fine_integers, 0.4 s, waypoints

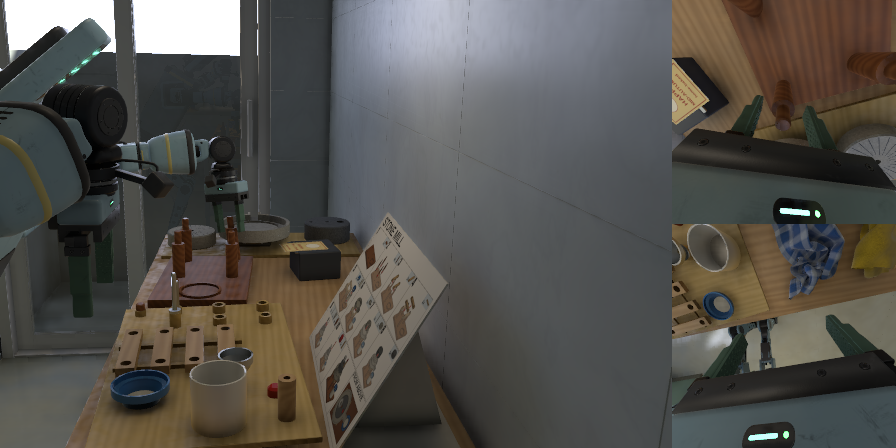R 372 -317 1078, -1 -1 -100, 1 -100 1, 110. L 503 630 909, 11 -13 -99, -80 58 -17, 56. Base. Camera 562 -1108 1358, 12 96 -24, 99 -12 3
37163,-31734,107777,31343,122,-134,11000,50316,62975,90858,-14055,27494,-2540,5644,0,0,0

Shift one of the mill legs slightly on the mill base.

37169,-31646,107817,31412,1,4,11000,50536,62609,88394,-14059,27479,-2550,5644,1,4,1
